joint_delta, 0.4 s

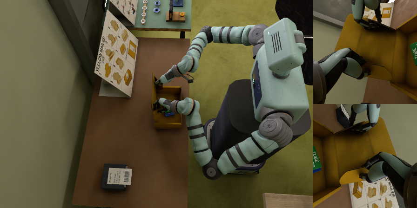R joints 56 38 -45 115 44 -89 54, 551 -69 990, 47 -14 -87, 74 60 30, 0, tips 9 30 103, 18 39 103, 4 45 103. L joints 54 38 -43 116 44 -90 53, 550 79 992, 47 15 -87, -75 59 -31, 0, tips 9 -28 104, 18 -38 103, 4 -43 105. Torso joints 252. Base. Camera 478 605 2183, 6 -42 -90, -100 -6 -4

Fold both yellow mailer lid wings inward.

R520589500483654669279505t500496500i502502500m500503500 L519590503482658666281505t500503500i500497500m500496499 B500500500
